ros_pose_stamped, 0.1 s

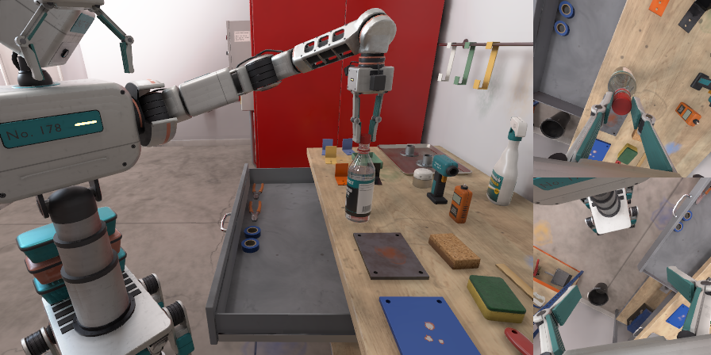R 340 45 607, 0 0 -100, 0 100 0, 144. L 591 638 415, 0 0 -100, 53 85 0, 33. Camera 1025 -132 650, -68 62 -39, 68 73 -3
right_pose: {position: {x: 0.3399, y: 0.0446, z: 0.6066}, orientation: {x: -0.001, y: -1.000, z: -0.001, w: 0.000}}
right_gripper: {position: 0.1439}
left_pose: {position: {x: 0.5913, y: 0.6378, z: 0.4148}, orientation: {x: 0.278, y: 0.961, z: -0.002, w: 0.001}}
left_gripper: {position: 0.0328}

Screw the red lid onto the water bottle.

right_pose: {position: {x: 0.3399, y: 0.0445, z: 0.6066}, orientation: {x: -0.001, y: -1.000, z: -0.001, w: 0.000}}
left_pose: {position: {x: 0.5913, y: 0.6377, z: 0.4067}, orientation: {x: 0.278, y: 0.961, z: -0.002, w: 0.002}}
left_gripper: {position: 0.0000}
